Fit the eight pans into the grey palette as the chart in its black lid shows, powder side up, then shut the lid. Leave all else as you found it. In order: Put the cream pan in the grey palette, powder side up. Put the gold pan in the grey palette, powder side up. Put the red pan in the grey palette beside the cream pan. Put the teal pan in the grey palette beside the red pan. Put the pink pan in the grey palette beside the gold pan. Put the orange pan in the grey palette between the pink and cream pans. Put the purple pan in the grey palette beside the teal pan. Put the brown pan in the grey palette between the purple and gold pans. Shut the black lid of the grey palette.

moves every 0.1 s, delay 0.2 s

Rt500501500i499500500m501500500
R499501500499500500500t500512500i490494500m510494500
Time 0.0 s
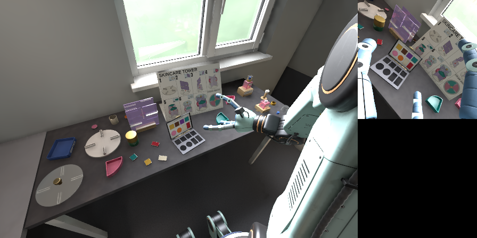C545 R543606360425532558560496580142t500418647i571541647m429541647e556516284

R498504500497500501500
R495506499494499501500t500510499i491495499m509495499
R492508499492499502500t500507499i491495499m509495499
R488510498491499502500t500506500i490495500m510495500
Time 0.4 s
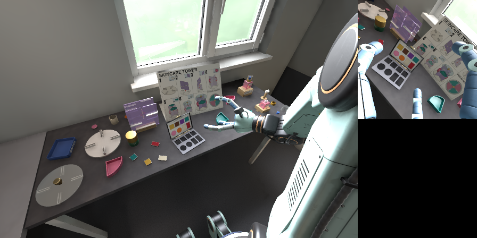C545 R542607360425533557560499580125t500429647i561535647m439535647e556516284

R487511498490499502500t500505500i490494500m510494500
R487512498489499502500t500506500i489494500m511494500
R487512498488499502500t500507500i490494500m510494500
R486512498489500502500t500508500i490494500m510494500
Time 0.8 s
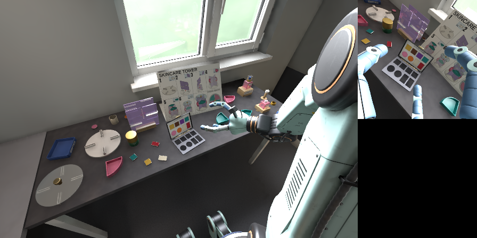C545 R537612359423539551559512580102t500437647i550529647m450529647e555517286

R486511497489500502500t500509500i490494500m510494500
R486512497489500501500t500509500i490494500m510494500
R486512498489500501500t500509500i490494500m510494500
R486512498489500501500t500511500i490494500m510494500
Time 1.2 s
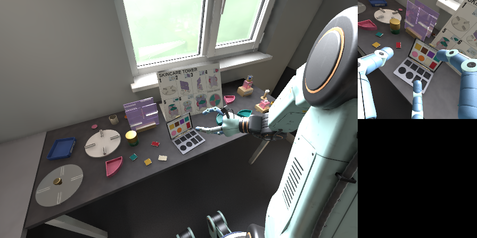C545 R531617358422544543558527577076t500448646i537522647m463522647e554518288

R486512497489501501500t500512500i490494500m510494500
R486512497488501500500t500512500i496497500m504497500
R486512497488501500500t500512500i496498500m504498500
R485512497489501500500t500503500
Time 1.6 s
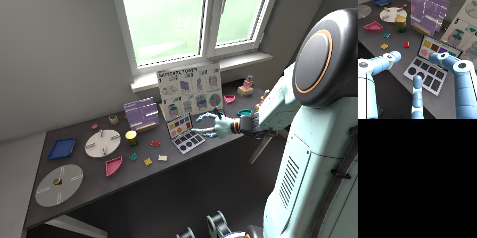C545 R525623357421550536558541571049t500461647i526515647m474515647e553519290

R485512497489502500500t500505498i489494496m511494496
R485512497489502499500t500505500i499499500m501499500
R486513497489502499500t500508498i492495497m508495497
R485513496489502499500t500502501i504502502m496502502
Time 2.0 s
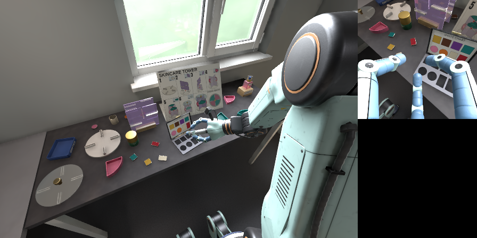C545 R518628355422556528560552561034t500470646i519511645m481511645e551520292

R485512496490503498500t500500501
R485512496490503498500
R485512496489503498500
R484513496489504498500
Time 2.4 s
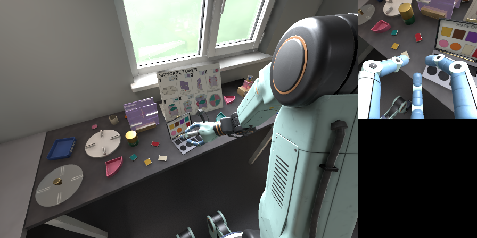C545 R512634353424562522563559550034t500474646i521512647m479512647e549521294

R485513496490504498500
R485513496491504498500
R485512496491504497500
R484512496491505497500
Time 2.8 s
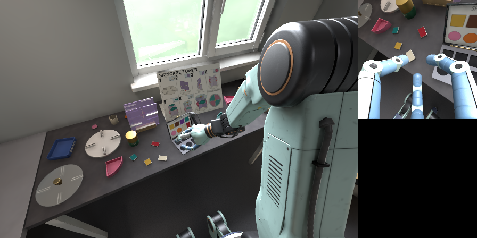C545 R505640351427567516567564537036t500474647i522513647m478513647e546522297

R484512496491505497500
R485512496491505497500
R485512495491505497500
R485513495492506496500
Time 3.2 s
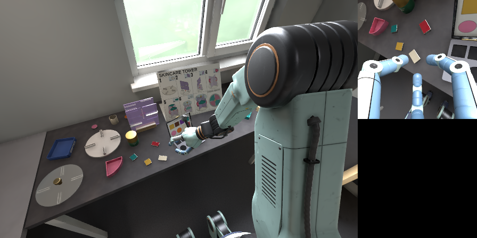C545 R499645349432572511572565523036t500474647i522513647m478513647e542524299

R485513496492506496500
R485512496493506496500
R485512495493506496500
R485511495494506497500
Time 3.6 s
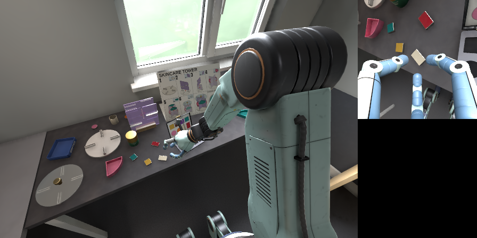C545 R492651347437577507577563508036t500474647i522513647m478513647e538526301

R487510496494506497500
R490508496495505497500
R492506497497503498500
R495503499499502499500
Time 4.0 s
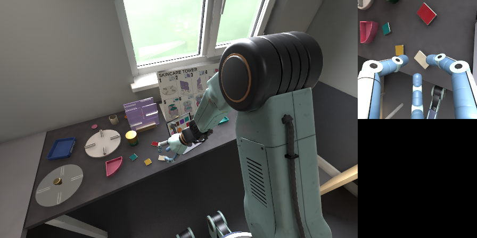C545 R487656345441581505581559495036t500474647i522513647m478513647e534528302

hold
R500500500
hold
hold
R499504500
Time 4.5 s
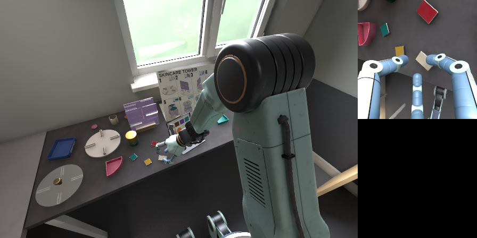C545 R485657345443582505582557493036t500474647i522513647m478513647e533528302

R496510500
R494513500499501500500
R495512501t500501500i498499500m502499500
R496510500t500511500i491495500m509495500
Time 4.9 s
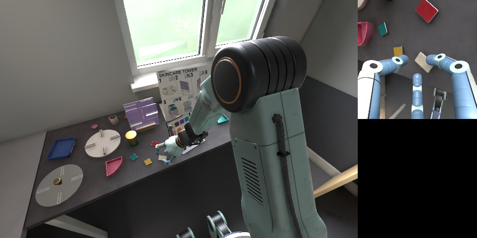C545 R484660345443582505582557492036t500474647i522513647m478513647e532530304

R498507500t500503499i496498498m504498498
R499505500t500504500i495497500m505497500
Rt500501499i498499499m502499499
Rt500504499i496499499m504499499
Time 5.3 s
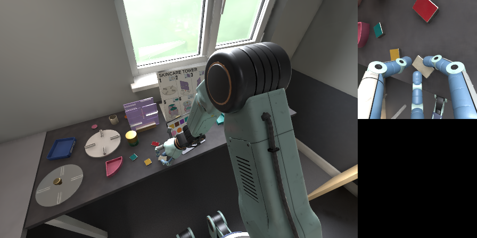C545 R482664345443582505581557491024t500479646i517509646m482510646e530533307

hold
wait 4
R500499500
R500497500
R502493499
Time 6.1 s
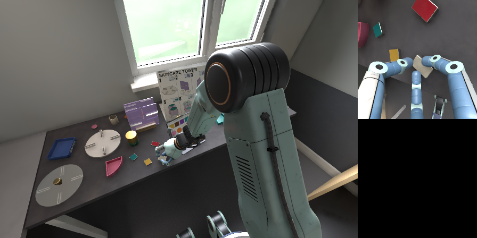C545 R482664345443582505581557491020t500483645i517508646m483508646e530533307

R506489499
R508487499
R507487499
R504491500
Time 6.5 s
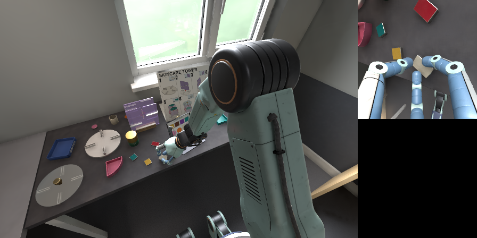C545 R484660345443582505581557491020t500483645i517508646m483508646e531531305

R502496500
hold
hold
hold
hold
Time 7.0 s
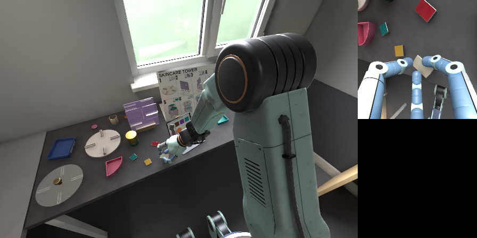C545 R486657344443582505581557491020t500483645i517508646m483508646e533528302

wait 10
R509496508500506500500
R521493517499514500500
R533492526499521500500
R541493532499527500500
R548495536500532500500
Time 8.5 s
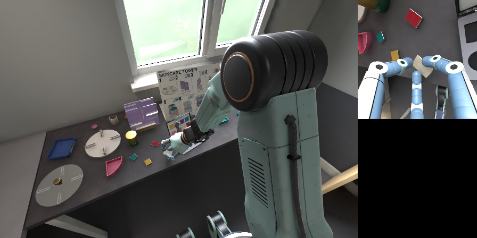C545 R491655350444582512579557480020t500483645i517508646m483508646e535527302

R551497537501533500500
R551500534501531500500
R546505528501526500500
R534511518500519499500
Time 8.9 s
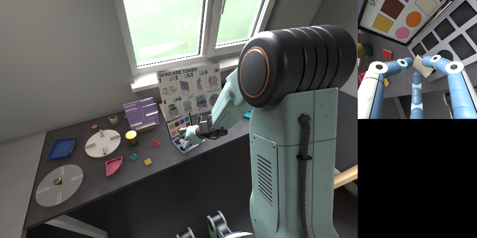C545 R512654366455582536562558447020t500483645i517508646m483508646e541526301

R522514509498513498500
R510510503
R503504501500502499500
hold
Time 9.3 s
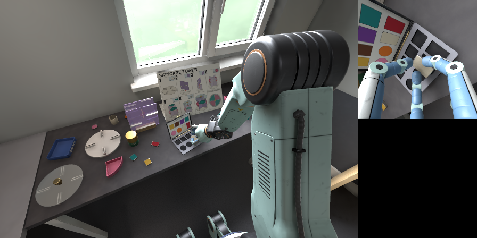C545 R526658372466583545547556432020t500483645i517508646m483508646e544528305

hold
hold
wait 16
R500503499
R499506499
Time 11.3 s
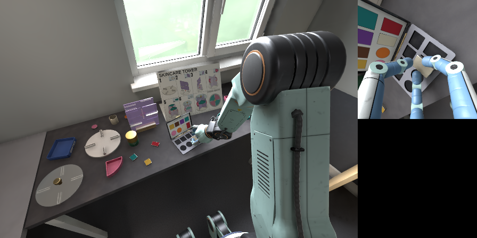C545 R526659372467583545547556432020t500483645i517508646m483508646e544528305

R499506499
R499503500
hold
hold
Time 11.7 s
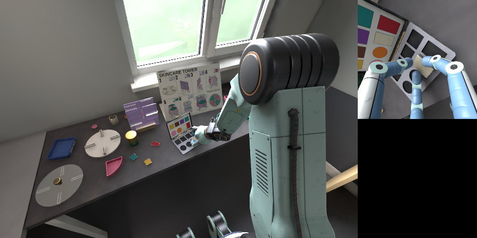C545 R526661372467583545547556432020t500483645i517508646m483508646e543529307

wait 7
R500502500
R500504500
R500504500
R500503500
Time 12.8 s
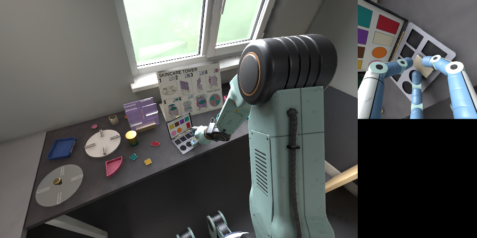C545 R525661372467583545547556432020t500483645i517508646m483508646e543530307

hold
hold
hold
hold
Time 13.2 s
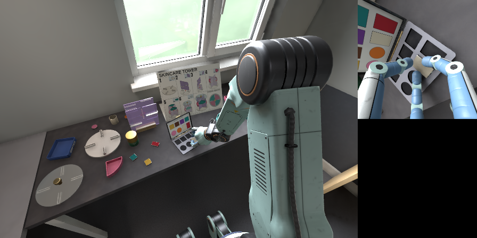C545 R525662372467583545547556432020t500483645i516508646m483509646e543531308

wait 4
Rt500499500i498500499
R500501501t500496501i501502500m500501500
Rt500493501i505504500m496504500
Rt500492501i506505501m494504500
hold
hold
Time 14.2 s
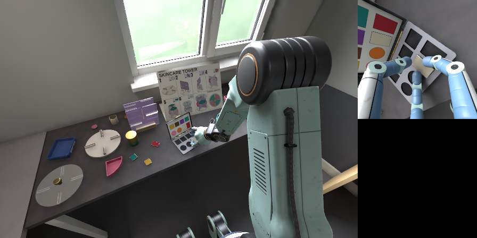C545 R525662372467583545547556432025t500479646i518510646m482510646e543531308

Ri503502500
hold
Ri503502501
hold
